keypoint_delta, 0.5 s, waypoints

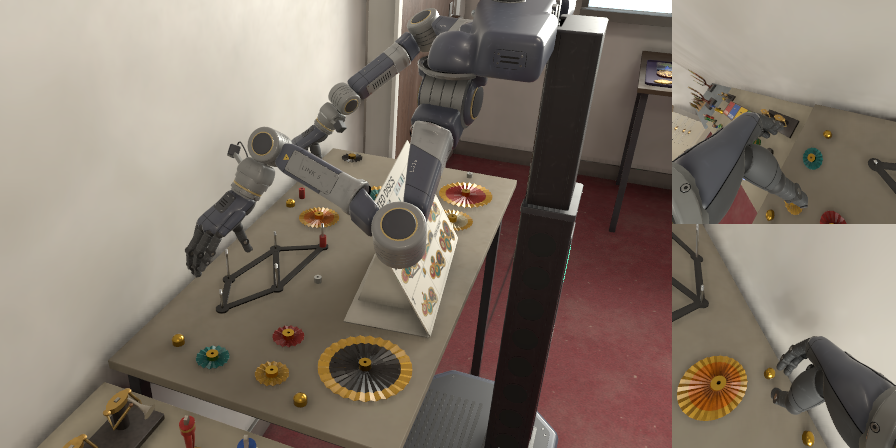R -86 831 1704, 0 100 -1, -99 0 -16, 27, tips 15 26 124, 23 68 125, 7 68 125, -10 40 66, -21 39 60. L -223 714 1101, 0 100 0, 83 0 56, 96, tips 15 12 123, 21 -106 124, 4 -106 125, -13 -107 122, -28 -104 102. Base. Camera 1735, 0 50 86, 100 0 0

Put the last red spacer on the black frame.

R488517552495501485504500515t500500500i500500500r500500500l501500500 L500500500 B500500500
